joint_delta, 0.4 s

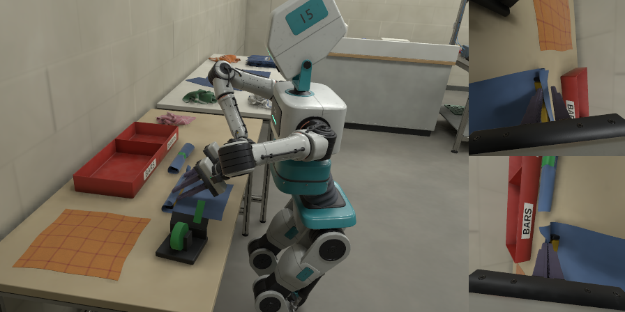R joints 111 -8 -129 120 53 -88 59, 456 -36 50, 80 -17 -58, -56 12 -82, 2. L joints 97 36 -126 134 13 -74 21, 484 100 50, 80 -17 -57, 56 -12 82, 22. Torso joints 293. Base. Camera 386 1333 770, -7 -91 -42, -100 5 5

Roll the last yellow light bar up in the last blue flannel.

R502492520521517476513525 L501505501535504467500505
